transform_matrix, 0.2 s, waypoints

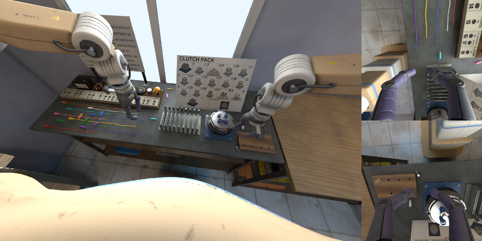R 362 -235 935, -3 -5 -100, 9 99 -5, 34, tips 0 -26 146, 0 25 146. L 373 249 992, 0 0 -100, 100 0 0, 23, tips 0 20 146, 0 -20 147. Base. Head 8 57. Camera 87 10 1427, 53 8 -84, 14 -99 0
right matrix: -0.995 0.095 -0.033 0.362 0.096 0.994 -0.046 -0.235 0.028 -0.049 -0.998 0.935; gripper: 0.034; thumb: 0.000 -0.026 0.146; index: 0.000 0.025 0.146
left matrix: -0.003 1.000 -0.001 0.373 1.000 0.003 -0.003 0.249 -0.003 -0.001 -1.000 0.992; gripper: 0.023; thumb: 0.000 0.020 0.146; index: 0.000 -0.020 0.147
base: 0.000 0.000 0.000
head: 0.141 1.001

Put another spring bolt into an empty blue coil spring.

right matrix: -0.847 0.527 -0.072 0.353 0.531 0.845 -0.068 -0.244 0.025 -0.096 -0.995 0.931
left matrix: -0.003 1.000 -0.001 0.373 1.000 0.003 -0.002 0.249 -0.002 -0.001 -1.000 0.992
